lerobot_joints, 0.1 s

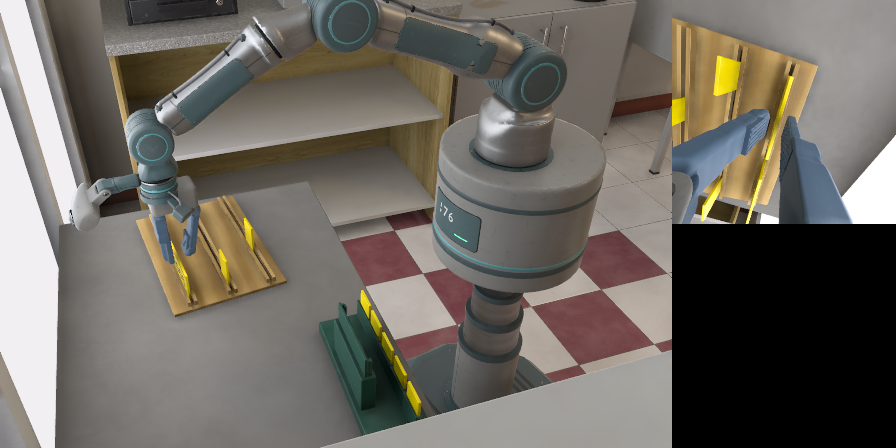R joints 10 61 61 0 58 84, 734 -129 78, 0 0 -100, 100 -7 0, 20. Torso joints 250. Camera 952 897 862, -39 -71 -58, -87 49 -1
{"j1.pos": 10.3, "j2.pos": 61.2, "j3.pos": 61.1, "j4.pos": -0.2, "j5.pos": 57.6, "j6.pos": 84.0, "grip.pos": 22, "t1.pos": 249.7}

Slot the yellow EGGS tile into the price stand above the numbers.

{"j1.pos": 10.4, "j2.pos": 62.3, "j3.pos": 62.6, "j4.pos": -0.2, "j5.pos": 55.0, "j6.pos": 84.0, "grip.pos": 22, "t1.pos": 249.7}
